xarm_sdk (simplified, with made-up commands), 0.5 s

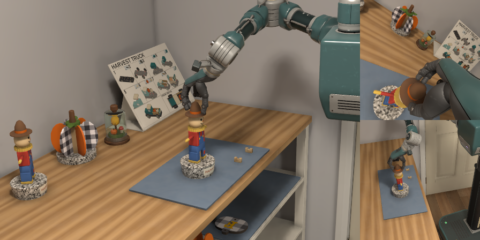R 523 -51 235, 2 1 -100, 93 -36 1, 48, tips 15 15 124, 24 78 126, 6 78 125, -10 40 66, -21 39 59. Base. Camera -116 1485 816, 39 -85 -35, -92 -40 -5
arm.set_servo_cartesian([522.6, -50.9, 235.3, 179.3, -0.9, 69.0])
arm.set_gripper_position(424)
arm.move_thumb(15.1, 15.4, 124.3)
arm.move_index(23.9, 78.5, 125.5)
arm.move_middle(6.5, 78.1, 124.9)
arm.move_ring(-10.2, 40.2, 65.6)
arm.move_little(-21.3, 39.4, 59.5)
base.move(0.0, 0.0, 0.0)

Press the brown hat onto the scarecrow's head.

arm.set_servo_cartesian([501.9, -85.7, 278.2, 179.3, -0.9, 69.0])
arm.set_gripper_position(473)
arm.move_thumb(15.1, 12.4, 124.3)
arm.move_index(23.9, 81.5, 125.5)
arm.move_middle(6.5, 81.1, 124.9)
arm.move_ring(-10.3, 40.2, 65.7)
arm.move_little(-20.9, 39.5, 59.6)
